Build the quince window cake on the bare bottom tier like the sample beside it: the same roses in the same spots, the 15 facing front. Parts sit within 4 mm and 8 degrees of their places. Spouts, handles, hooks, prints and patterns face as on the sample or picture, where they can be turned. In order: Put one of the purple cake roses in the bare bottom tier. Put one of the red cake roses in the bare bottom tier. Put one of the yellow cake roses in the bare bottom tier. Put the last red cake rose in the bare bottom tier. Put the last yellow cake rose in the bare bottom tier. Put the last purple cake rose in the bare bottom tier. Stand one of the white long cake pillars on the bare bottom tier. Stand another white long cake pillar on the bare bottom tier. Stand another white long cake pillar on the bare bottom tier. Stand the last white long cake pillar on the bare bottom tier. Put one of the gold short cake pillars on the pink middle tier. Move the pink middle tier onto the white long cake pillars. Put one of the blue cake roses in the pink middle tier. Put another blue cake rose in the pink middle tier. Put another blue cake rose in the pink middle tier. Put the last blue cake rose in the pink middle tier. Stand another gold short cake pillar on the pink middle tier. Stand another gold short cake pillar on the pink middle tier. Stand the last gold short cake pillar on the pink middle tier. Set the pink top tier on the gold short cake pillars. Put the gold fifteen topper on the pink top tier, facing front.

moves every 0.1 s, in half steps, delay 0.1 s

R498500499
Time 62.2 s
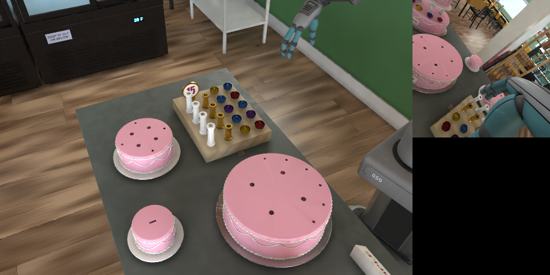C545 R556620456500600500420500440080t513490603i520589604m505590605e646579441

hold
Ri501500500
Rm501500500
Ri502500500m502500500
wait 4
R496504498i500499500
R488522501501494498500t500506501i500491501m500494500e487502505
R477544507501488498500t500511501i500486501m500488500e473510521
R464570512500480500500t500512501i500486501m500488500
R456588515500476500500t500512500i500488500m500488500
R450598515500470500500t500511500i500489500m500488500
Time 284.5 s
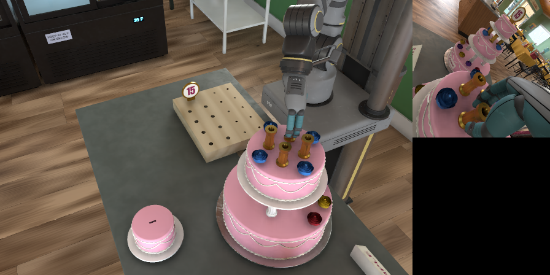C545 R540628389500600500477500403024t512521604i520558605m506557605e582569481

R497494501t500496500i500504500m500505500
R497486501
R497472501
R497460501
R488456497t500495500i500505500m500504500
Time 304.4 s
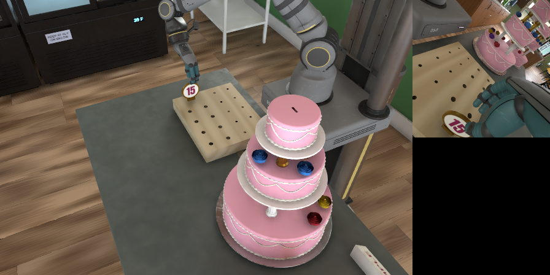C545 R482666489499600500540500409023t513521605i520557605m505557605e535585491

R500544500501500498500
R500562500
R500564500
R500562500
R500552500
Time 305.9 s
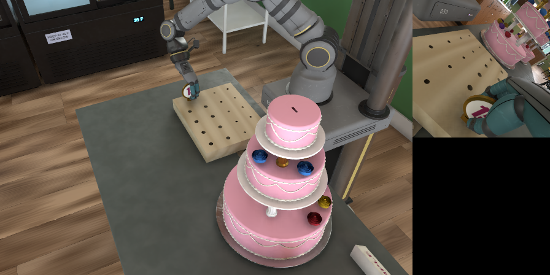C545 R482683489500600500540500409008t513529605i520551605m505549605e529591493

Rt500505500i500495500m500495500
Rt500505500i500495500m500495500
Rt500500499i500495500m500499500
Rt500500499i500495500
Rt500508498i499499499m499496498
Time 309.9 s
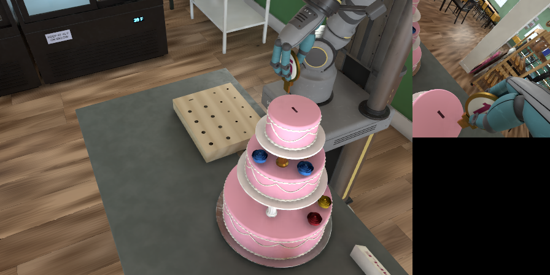C545 R534591382500600501409500458000t512534604i519546605m505545606e596575456

R511518474
R504510491498502499500
hold
hold
hold
hold
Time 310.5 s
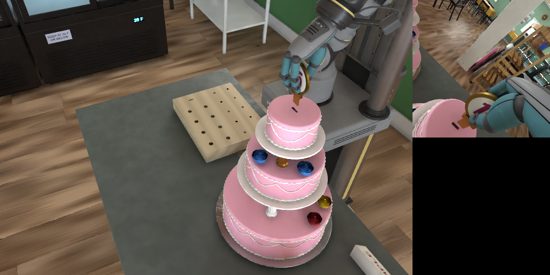C545 R536593379500600500408500461000t512534604i519546605m505545606e597577453

hold
R496498505
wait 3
R499500502501498503500
R497500501500500500500t499513495
hold
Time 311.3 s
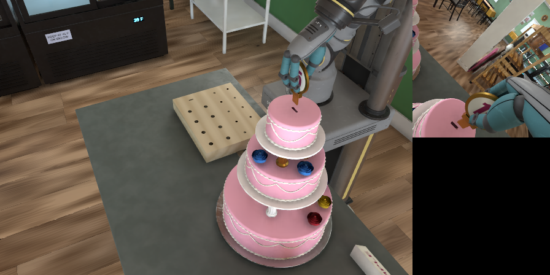C545 R536593379499600500408500460000t512534604i519546605m505545606e598576454

hold
hold
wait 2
Re489492510
Re472482525
Re456474535
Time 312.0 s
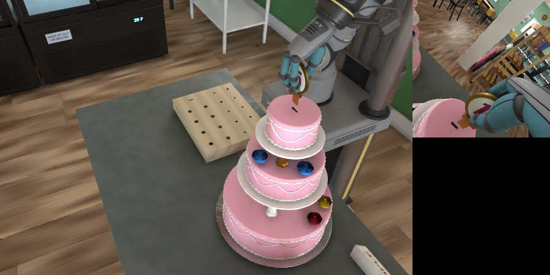C545 R536593379500600500408500461000t512534604i519546605m505545606e595575455

Re448474538
Re445478535
Re446484528
Re450488524
hold
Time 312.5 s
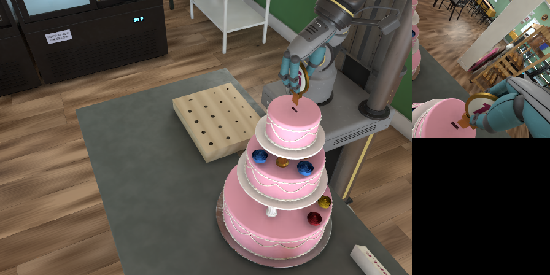C545 R536593379500600500408500461000t512534604i519546605m505545606e583570463

hold
R499498502
hold
hold
hold
R500502500498498504500
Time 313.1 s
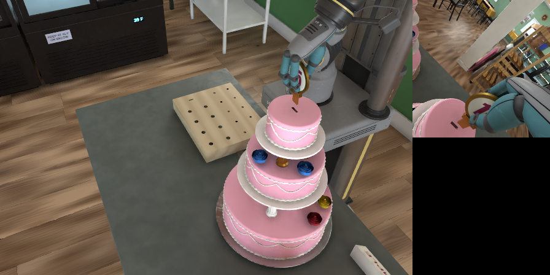C545 R536593379500600500408500461000t512534604i519546605m505545606e582570464

R504504500499496508500
R505506498499496513500
R505506498499496513500
R503504499
R500502500498498504500
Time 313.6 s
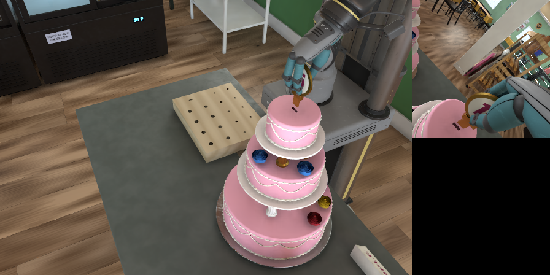C545 R537594379493600499410493458000t512534604i519546605m505545606e579569467

hold
hold
hold
R499500502t501514495i499492497m500491496
R499504502502498501500t501515494m500491495
R499508502
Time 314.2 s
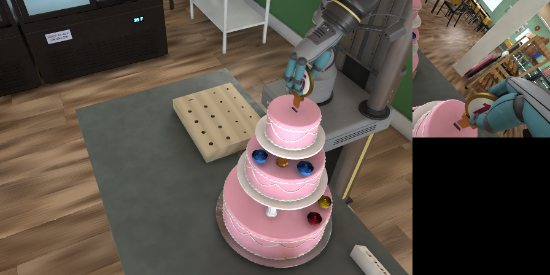C545 R537595379492600498410492458000t512533605i520545605m506545606e577569468

R499512502
R499512502
R497514501
R497514501
R497512501
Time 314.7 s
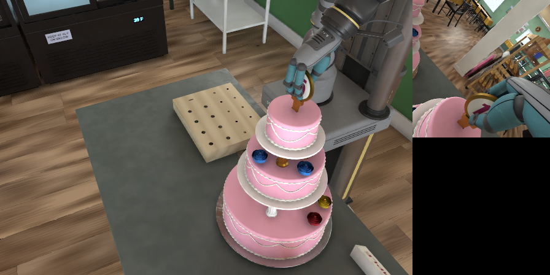C545 R537598379491600499410492457000t512533605i520545605m506544605e575569469

R497514501
R497514501
R497516501
R497516501
R497516501
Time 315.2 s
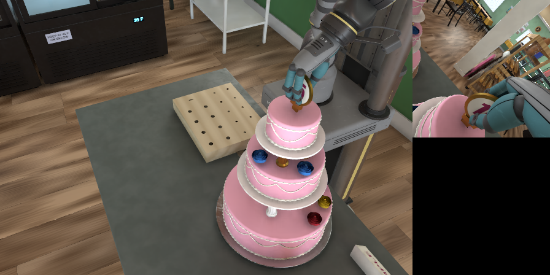C545 R537600379491600499410492457000t512533605i520545605m506545605e573569470

R497516501
R497516501
R497516501e497500503
R499512502e499500502
R498498499
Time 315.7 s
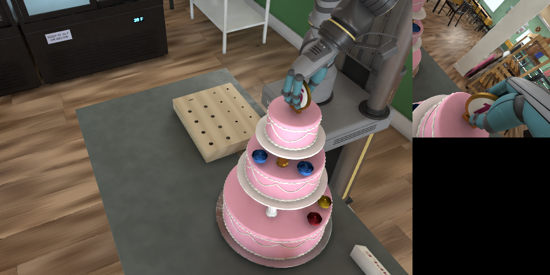C545 R537603379491600499410491457000t512534604i520545605m506545605e572569471

hold
R498500499
Rt502516494m499492496
hold
hold
